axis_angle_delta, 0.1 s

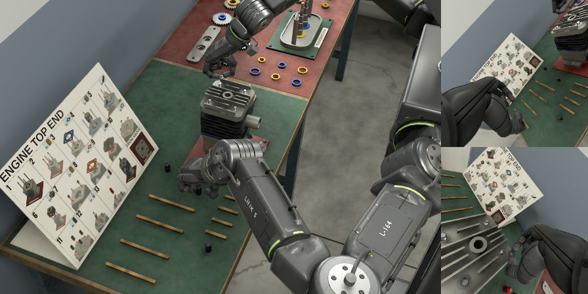R 573 -99 1029, -9 -4 -100, 93 35 -10, 5, tips 14 26 90, 16 48 92, 6 37 55, -9 34 49, -18 34 45. L 453 291 1071, 0 0 -100, -97 26 0, 11, tips 14 -23 91, 14 -56 92, 5 -36 62, -8 -34 55, -18 -33 50. Base. Camera 150 930 1954, 26 -63 -73, -92 -38 1

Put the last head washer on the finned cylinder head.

right position: 0.0 0.4 -0.3; rotation: 0.79 0.61 -0.11 0.3; gripper: 0.0; thumb: 0.0 0.5 -0.2; index: 0.1 -0.5 -0.2; middle: 0.0 0.0 0.0; ring: 0.0 0.0 0.0; little: 0.0 0.0 0.0
left position: 0.0 -0.1 0.0; rotation: 0.80 -0.60 -0.05 0.1; gripper: 1.1; thumb: 0.0 0.0 0.0; index: 0.0 0.0 0.0; middle: 0.0 0.0 -0.1; ring: 0.0 0.0 0.0; little: 0.0 0.0 0.0
base: 0.0 0.0 0.0
